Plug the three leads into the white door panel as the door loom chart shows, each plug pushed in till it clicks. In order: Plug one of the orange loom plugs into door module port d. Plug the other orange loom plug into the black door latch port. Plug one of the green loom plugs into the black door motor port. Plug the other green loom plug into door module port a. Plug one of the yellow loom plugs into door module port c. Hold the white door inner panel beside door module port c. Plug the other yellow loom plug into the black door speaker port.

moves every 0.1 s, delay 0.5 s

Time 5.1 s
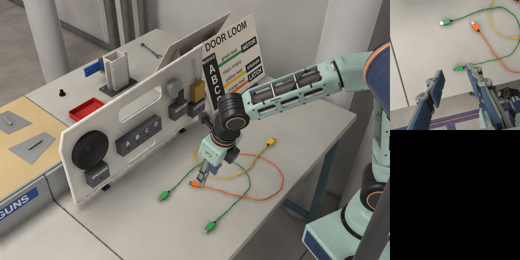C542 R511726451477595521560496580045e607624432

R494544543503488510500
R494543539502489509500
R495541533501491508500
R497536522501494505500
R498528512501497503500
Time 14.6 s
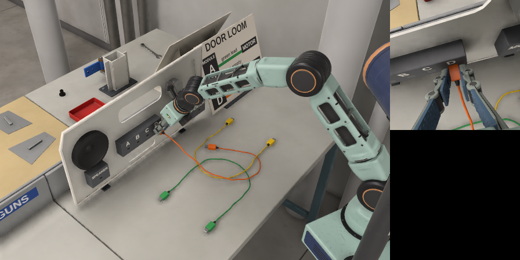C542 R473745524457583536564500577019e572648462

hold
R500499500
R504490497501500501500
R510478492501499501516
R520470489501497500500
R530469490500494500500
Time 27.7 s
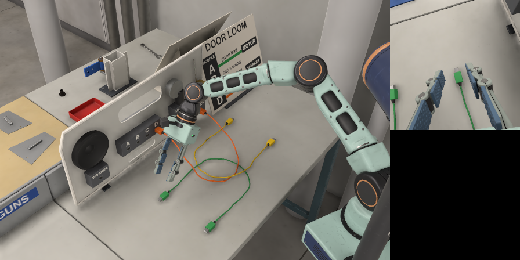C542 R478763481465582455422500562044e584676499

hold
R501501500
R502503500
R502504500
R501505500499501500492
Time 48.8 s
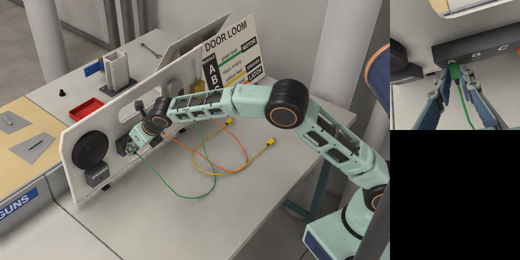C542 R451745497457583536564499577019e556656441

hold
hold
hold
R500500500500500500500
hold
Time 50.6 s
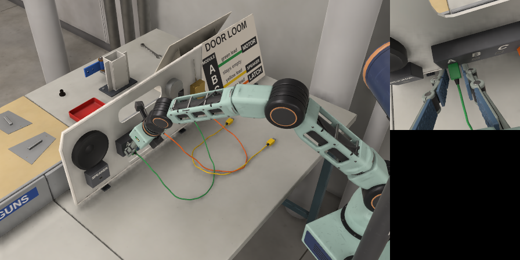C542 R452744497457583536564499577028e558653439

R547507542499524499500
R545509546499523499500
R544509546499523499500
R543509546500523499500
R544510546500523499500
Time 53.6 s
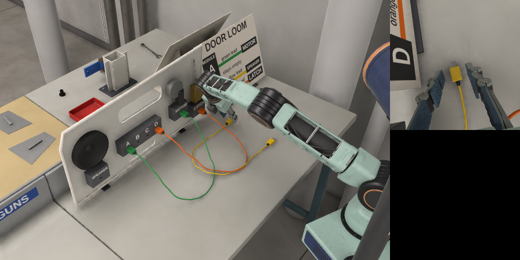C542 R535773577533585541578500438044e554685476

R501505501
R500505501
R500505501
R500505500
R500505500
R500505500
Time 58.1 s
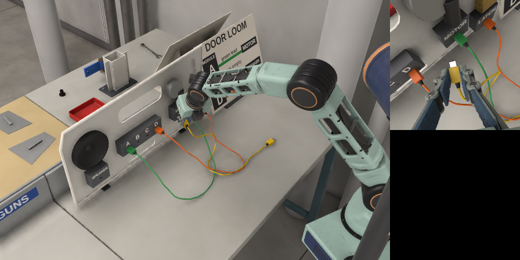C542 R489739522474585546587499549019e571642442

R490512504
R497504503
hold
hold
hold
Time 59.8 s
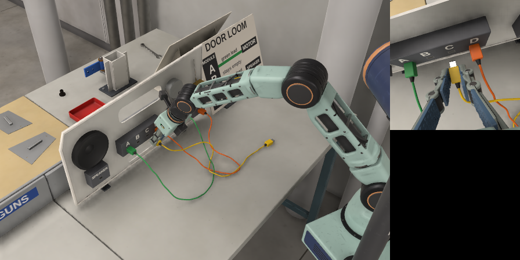C542 R470745511460585534564500577019e567647450

R495499503
R495500504
R496500504
R496500504
R495499504
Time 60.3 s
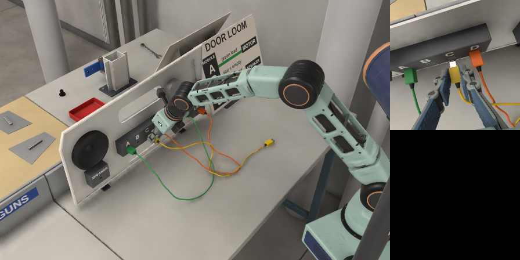C542 R468745513460585534564499577019e566648451

R494499505
R493499506
R493499506
R491499507
R490499508
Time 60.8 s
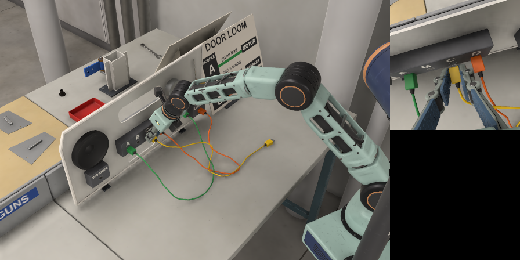C542 R466745514460585534564499577019e564651452

R490499508
R489499509
R498502501500500500500
R498501501501500502500
hold
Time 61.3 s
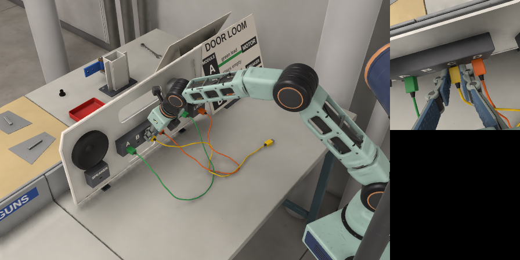C542 R464745516461586534564499577019e563653454

hold
hold
hold
R499501500500500500500
hold
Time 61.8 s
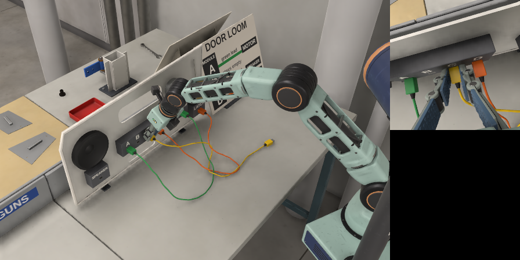C542 R464745516461585534564499577019e563652453

hold
hold
hold
R500500500
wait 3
R500500500500500500510
R500500500500500500509
hold
hold
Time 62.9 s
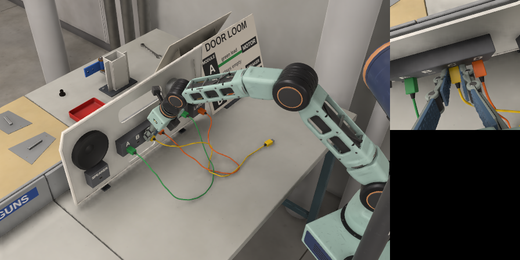C542 R464745516460585534564499577019e563652453

R501496498
R506484494500501501500
R516476487500504501500
R530480479501510501500
R543492480501517500516
R551505495500523499500
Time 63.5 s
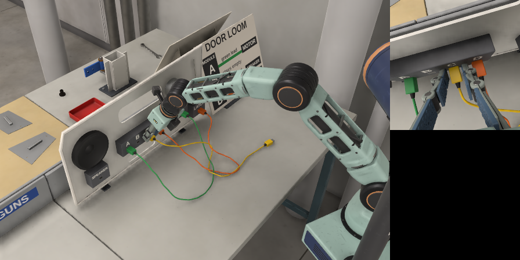C542 R464745516461585534564499577028e564651453

R555514511500526499500
R556518520501528499500
R555518522501527500500
R555519523501527499500
R555519523501527499500
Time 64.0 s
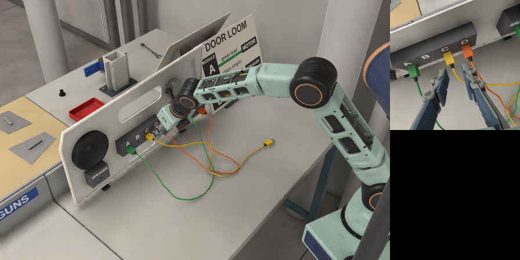C542 R479737508465584541577500564031e573640439

R554518522501527499500
R555517522501527499500
R554517522501527499500
R555518522501527499500
R555518522501526499500
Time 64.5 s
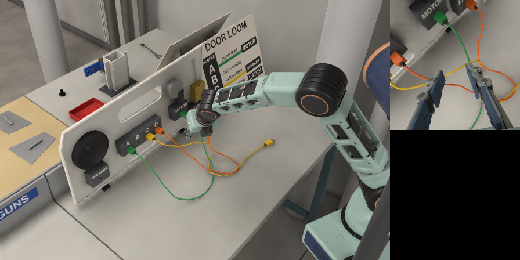C542 R509746519489584553598500519044e570640431

R554518522501526499500
R554517521501526499500
R553518520501526499500
R548519518501524499500
R538521515500519499500
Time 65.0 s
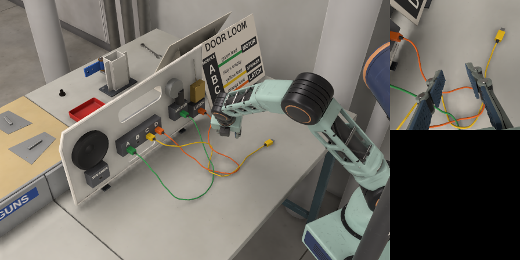C542 R539756532517583553595500469044e563647434

R523523509500511499500
R512520504500505500500
R504511501501502500500
hold
hold
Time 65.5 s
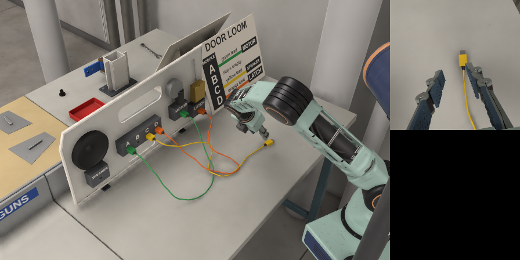C542 R566766543540582540571500429044e556658447

hold
R500500501
R501502501
R502504502500501500500
R502505502
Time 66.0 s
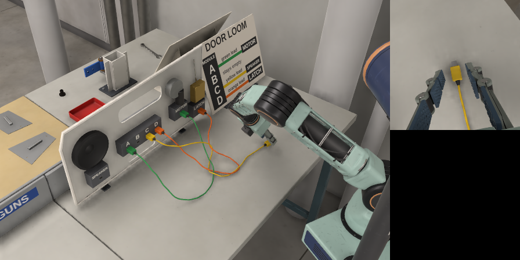C542 R571773545544582537565500424044e554662450

R502505501500501501492
R502505501
R501505501500501500500
R500505501
R500505500
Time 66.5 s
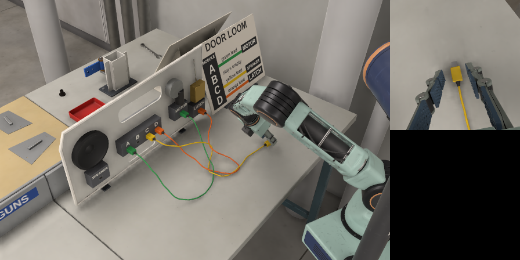C542 R572774545544582537564500423044e553663451

R501505500
R501505500
R500504500
hold
R500500500
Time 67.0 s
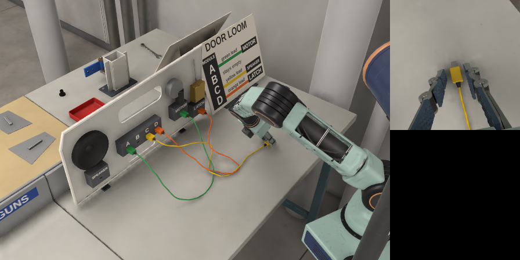C542 R572777546544582536563500423036e552665452

hold
hold
hold
hold
hold
R498500498
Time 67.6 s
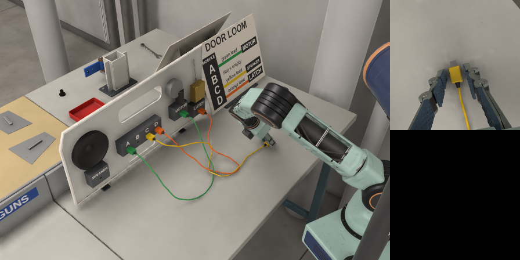C542 R572778546544582536563500423036e552665453

R497499497500500500494
hold
hold
hold
R500500500500500500470
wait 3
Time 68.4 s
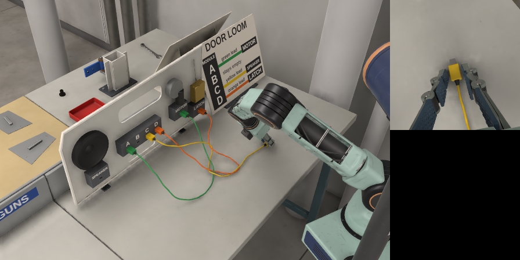C542 R571778545544582536563500423030e552665452

R500498500
R498484498500499500500
R492469495500497500500
R477464486500491500500
R462468478500486500500
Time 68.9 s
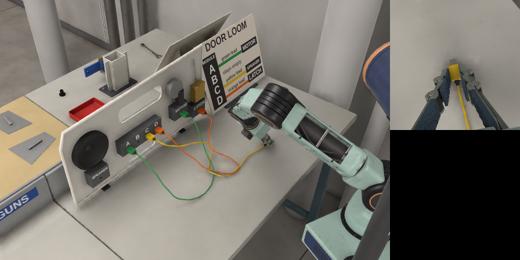C542 R571778545544582536563500423019e552665452

R451477471500482499500
R447485468500480499500
R446489468500479500500
R445488467500479500500
R445488467500479500500
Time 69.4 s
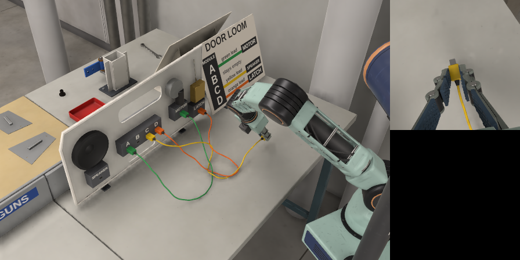C542 R562764539538582542573501432019e557655442

R444488467500479500500
R444488467499479500500
R445489467499479500500
R445488467500478501500
R444488467500478501500
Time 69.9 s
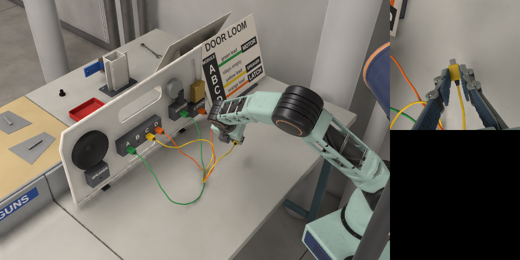C542 R533756521521582554593500464019e561649425

R445488467500479500500
R445488467499479500500
R446488467499479501500
R444488467500478501500
R445488466500479501500
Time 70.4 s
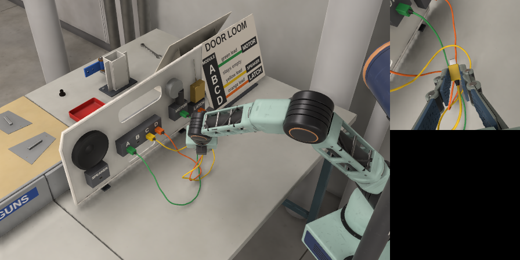C542 R503750503498582557600500504019e564647417

R445488466499479501500
R445488466499478501500
R445489468500478501500
R444494468500479501500
R447503471499481501500
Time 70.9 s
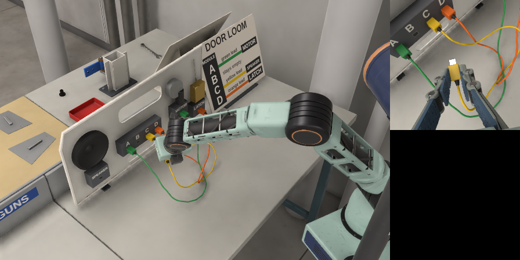C542 R474743484477582552591499542019e563648417

R460522485499486501500
R474539498499493501500
R486540505
R493531505
R498516503500500501500
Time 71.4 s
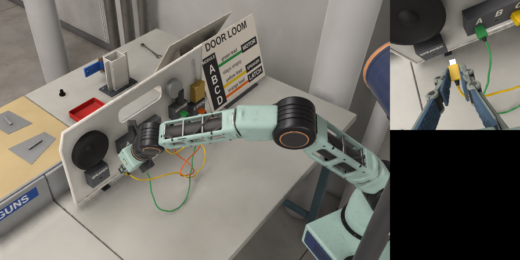C542 R444740466459582539569499573019e555656422

R500506502
hold
hold
hold
hold
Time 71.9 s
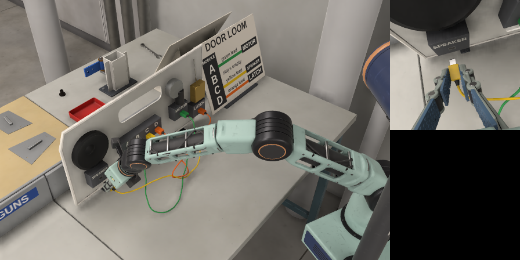C542 R436756466456582536564500577019e547667425

R499499501
R497498503
R496498504
R497498504
R497498504
R496498504
R496499504
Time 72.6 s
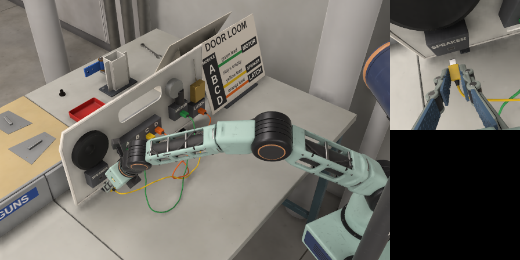C542 R436755467456582536564500577019e547667425

R496499504
R496500504
R495500504
R495500504
R495500504
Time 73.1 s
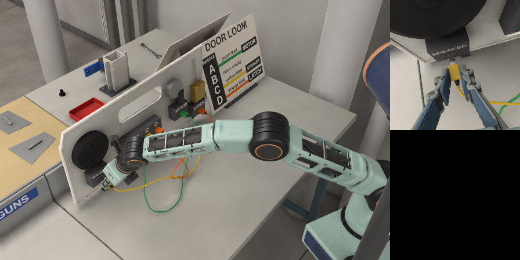C542 R434755469456582536564500577019e546669427

R495500504
R494500504
R493500505
R493500505
R492500507
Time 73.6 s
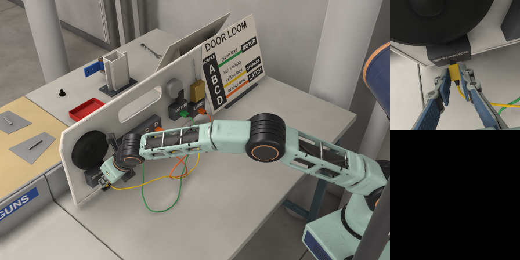C542 R432755471457582536564500577019e545672429

R491500508
R489500509
R490500508
hold
R498502501500500501500
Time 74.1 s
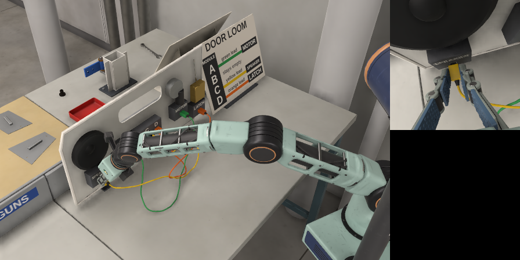C542 R431755472458583536564500577019e543675431

R498501501501500502500
R498501501
hold
hold
hold
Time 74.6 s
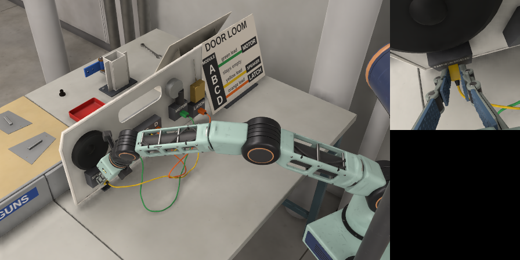C542 R430755473458584535564500577019e543676432

R499501500500500500500
hold
hold
hold
R500500500
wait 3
R500500500500500500510
R500500500500500500509
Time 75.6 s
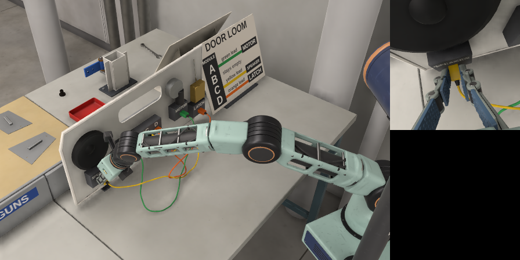C542 R430755473457583536564500577019e543674431

hold
hold
hold
R504492496501500501500
R509480491501500501532
R516466485
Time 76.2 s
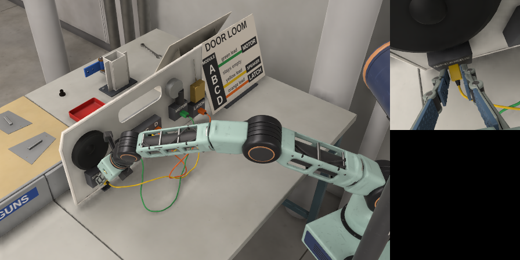C542 R430755473457583536564500577028e543674431

R521459482500500500500
R524456479
R526454478
R525457479
R522462482500500499500
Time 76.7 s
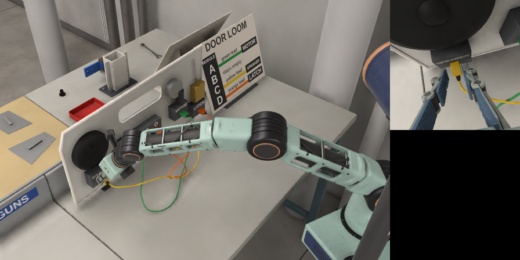C542 R434747469456582537564500577038e548666427

R518469485
R513477489
R507487493
hold
R500500500
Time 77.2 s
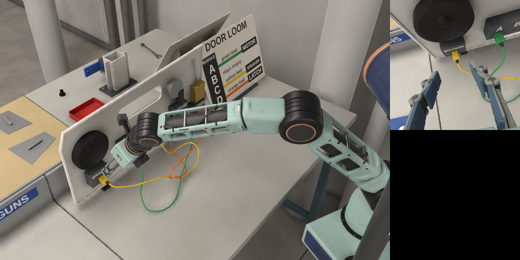C542 R447724459455582536564501577060e563647421

hold
hold
hold
hold
hold
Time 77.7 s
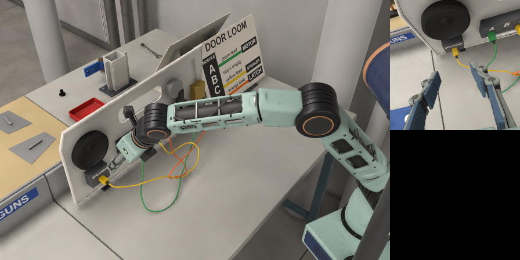C542 R451717456456582536564500577060e567643420

hold
hold
hold
hold
hold
